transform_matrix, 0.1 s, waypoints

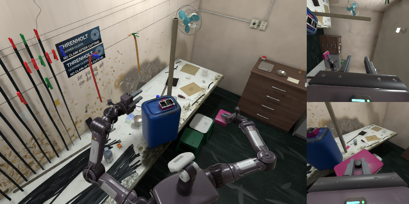R 525 -661 522, 87 0 -49, 0 -100 0, 20. L 515 53 983, 45 -89 0, 0 0 100, 40. Base. Camera -261 302 1706, 67 -28 -69, -38 -92 1
right matrix: 0.490 0.000 0.872 0.525 0.001 -1.000 0.000 -0.661 0.872 0.001 -0.490 0.522; gripper: 0.020
left matrix: 0.892 0.000 0.452 0.515 0.452 0.001 -0.892 0.053 -0.001 1.000 0.000 0.983; gripper: 0.040
base: 0.000 0.000 0.000

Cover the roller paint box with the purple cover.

right matrix: 0.487 -0.116 0.866 0.573 -0.055 -0.993 -0.102 -0.592 0.872 0.002 -0.490 0.558; gripper: 0.000
left matrix: 0.892 0.003 0.452 0.515 0.452 0.007 -0.892 0.053 -0.006 1.000 0.005 0.983
base: 0.000 0.001 -0.001
